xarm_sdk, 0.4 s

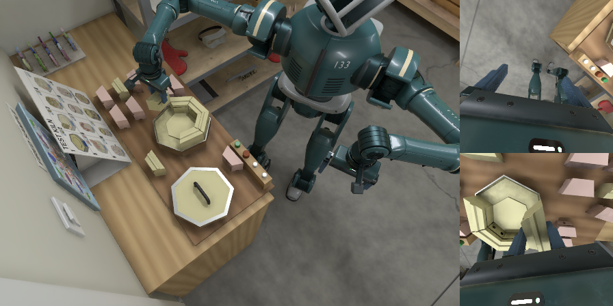R 348 -471 987, 0 0 -100, -10 -99 0, 39. L 380 201 1075, 0 0 -100, 0 -100 0, 110. Base. Camera 831 69 1872, -41 -21 -89, -48 88 2
right.set_servo_cartesian([347.7, -471.3, 987.0, 179.9, 0.0, -5.9])
right.set_gripper_position(305)
left.set_servo_cartesian([380.3, 201.2, 1075.0, -180.0, 0.0, 0.0])
left.set_gripper_position(850)
base.move(0.0, 0.0, 0.0)

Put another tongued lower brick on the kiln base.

right.set_servo_cartesian([348.4, -470.3, 981.9, 180.3, 0.0, -5.7])
right.set_gripper_position(227)
left.set_servo_cartesian([380.0, 201.2, 1074.9, -180.0, 0.0, 0.0])
base.move(-0.2, 0.2, 0.0)
